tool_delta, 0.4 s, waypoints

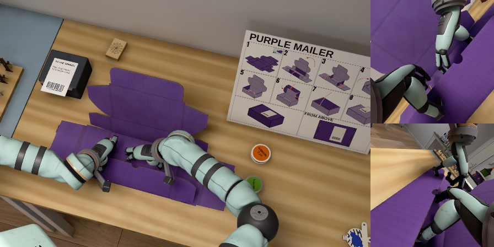R -130 1333 452, -3 100 2, -95 -3 30, 81, tips 13 -10 103, 18 89 104, 3 89 105. L -227 1308 461, 4 100 8, -38 8 -92, 30, tips 13 -10 91, 13 -69 92, 5 -36 62. Base. Camera 1346, -1 92 39, 100 1 0

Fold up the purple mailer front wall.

R504498511502501499491t502504501i500500500m504494502 L496491514495500497499t498500499i500500500m500500500
